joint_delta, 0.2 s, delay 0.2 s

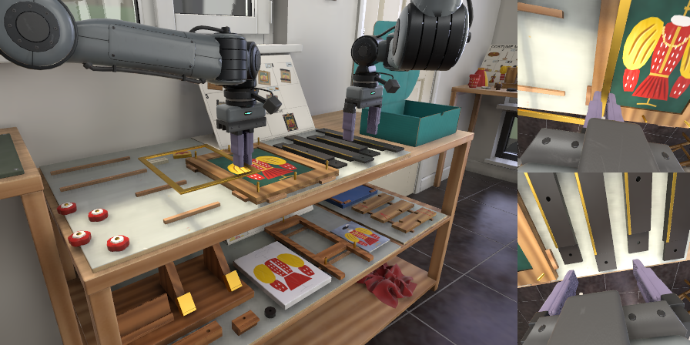R joints -4 -2 17 94 -67 -91 14, 371 -270 92, 0 -1 -100, 58 -82 0, 94. L joints -13 16 -58 108 41 -86 51, 200 49 81, 1 0 -100, 55 -84 0, 11. Torso joints 626. Base. Camera -508 46 326, 93 -4 -36, -5 -100 -1

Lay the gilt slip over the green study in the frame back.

R500499501500500500499500 L518489471486517491531489 B500500500
